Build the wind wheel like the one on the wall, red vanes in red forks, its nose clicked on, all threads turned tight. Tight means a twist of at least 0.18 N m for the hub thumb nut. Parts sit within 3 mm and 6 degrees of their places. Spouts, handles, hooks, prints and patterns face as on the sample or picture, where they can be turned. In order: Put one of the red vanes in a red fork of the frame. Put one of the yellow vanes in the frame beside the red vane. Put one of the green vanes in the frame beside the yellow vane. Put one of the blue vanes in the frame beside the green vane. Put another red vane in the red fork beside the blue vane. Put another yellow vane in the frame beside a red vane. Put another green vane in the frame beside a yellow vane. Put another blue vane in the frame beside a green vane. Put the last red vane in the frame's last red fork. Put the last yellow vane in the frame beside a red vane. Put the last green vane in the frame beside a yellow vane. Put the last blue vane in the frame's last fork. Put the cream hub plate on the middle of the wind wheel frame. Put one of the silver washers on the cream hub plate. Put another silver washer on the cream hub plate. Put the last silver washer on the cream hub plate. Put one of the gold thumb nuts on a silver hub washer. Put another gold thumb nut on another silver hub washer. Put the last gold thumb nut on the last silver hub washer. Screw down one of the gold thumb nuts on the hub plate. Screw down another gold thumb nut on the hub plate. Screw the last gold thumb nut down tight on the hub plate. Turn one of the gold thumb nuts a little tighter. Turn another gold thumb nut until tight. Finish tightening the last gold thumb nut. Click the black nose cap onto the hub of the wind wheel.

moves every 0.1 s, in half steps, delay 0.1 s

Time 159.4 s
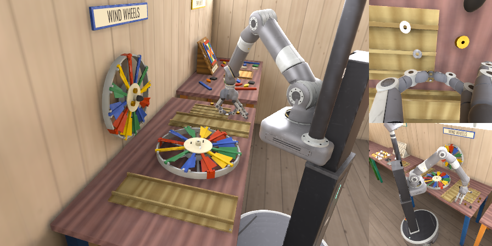C527 R573677625500600500596500470011t500483658i530619662m500517660r470622659e591533564

Ri500495504r500493505
R500502500i500496503r500493505
Rt500502499i500499501r500492506
Rr500492505
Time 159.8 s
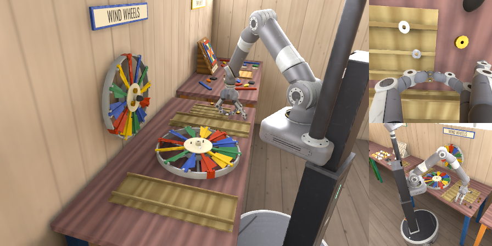C527 R574678625500600500596500470011t500481657i530612668m500515660r470615665e591533564

Ri500501499m500495498r500492505
R498500499
R498488499r500495503
R498472496
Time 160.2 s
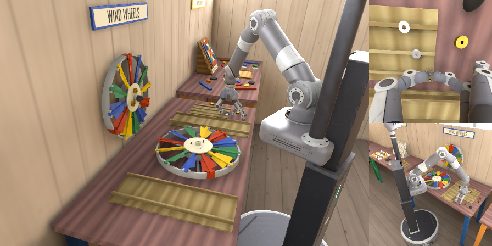C527 R574677625500600500596500470011t500481657i530609669m500515660r470606671e591533564

R492452486500496500500
R485440473500490500500
R475432458500484500500
R467430442500480500500
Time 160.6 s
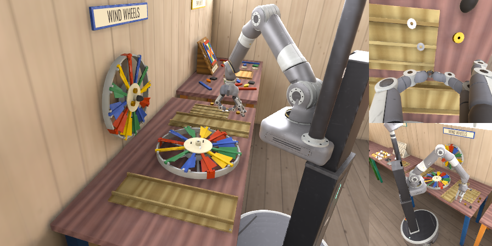C527 R572668622500600500597500474010t500481658i530607671m500515660r470602673e592526558

R460440429501476498500
R457456422501474498500e508460442
R453476418499472497500
R451490412499470497500
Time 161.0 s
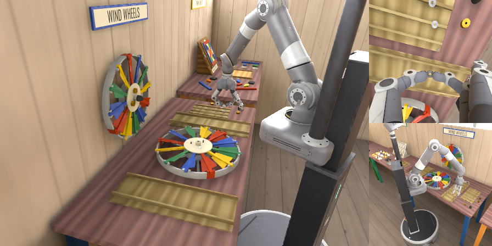C527 R563655607500600502600500492010t500481658i530607671m500515660r470602673e593515544

R447498407498468499500
R447500407500468500500
R448500410501468498500
R447500407499468497500
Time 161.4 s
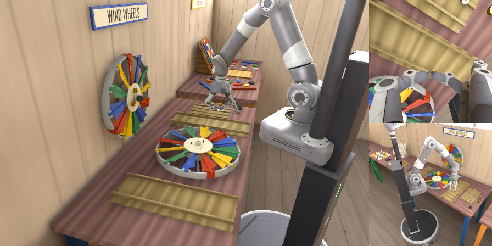C527 R551654585501600503598498519010t500481658i530607671m500515660r470602673e591510531

R447500407498468499500
R450500407498470499500
R449500408501468498500
R447500407501468498500
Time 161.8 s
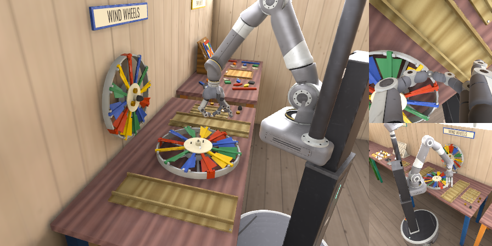C527 R540654566502600503592497540010t500481658i530607671m500515660r470602673e589509525

R448500406498468499500e486500476
R449500408498468499500e484502479
R448500410499470497500e477504475
R447502407499470497500e474506473
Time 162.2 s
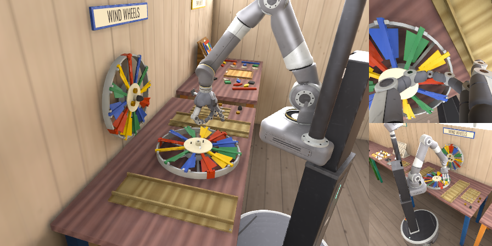C527 R527654543503600504577495564010t500481658i530607671m500515660r470602673e583509517

R449506408498468499500e473510475
R452512415500470500500e469514478
R462524430500476500500
R472534449498482499500
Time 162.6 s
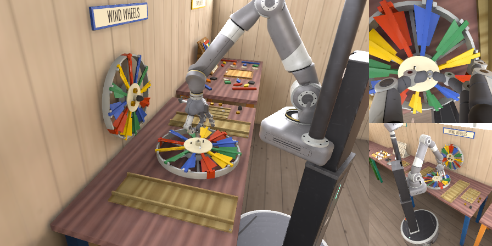C527 R516656524503600505560494580010t500481658i530607671m500514660r470602673e576512512

R484534472500490500500
R494526490
R500514496
hold
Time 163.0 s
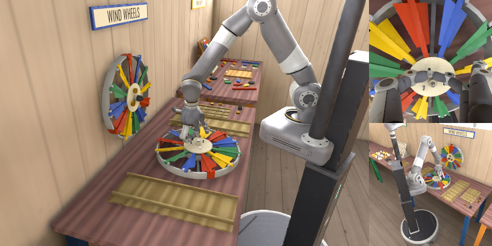C527 R512662518504600506555493583010t500481658i530607671m500514660r470602673e571515511

hold
hold
hold
R499502502
R498504503
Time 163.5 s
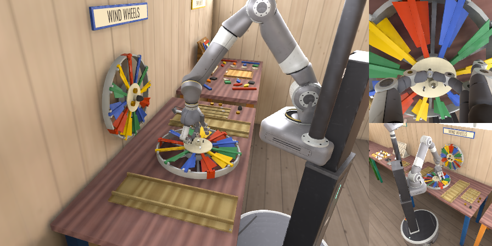C527 R512663518503600505555494583010t500481658i530607671m500514660r470602673e571515511

R501508503
R501510503
R500512500
R500512500
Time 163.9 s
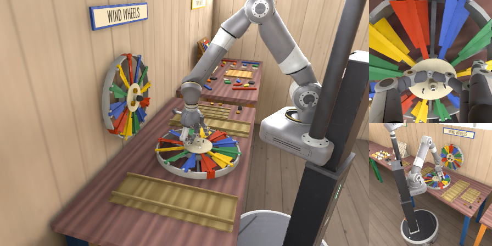C527 R512665519503600505555494583010t500481658i530607671m500514660r470602673e569517511

R500510500
R500506500
hold
hold
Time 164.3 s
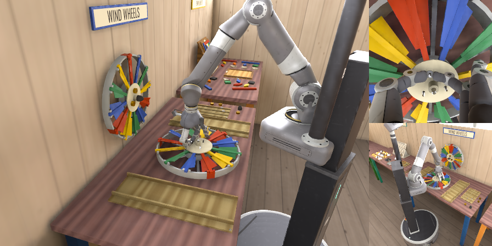C527 R512666519503600505555494583010t500481658i530607671m500514660r470602673e568517511

R502500501
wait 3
Rt500502499i500502499m500498499
R500498500t500499500i500501500m500499500
Rt500498500m500502500
R500498500t500497500m500503500
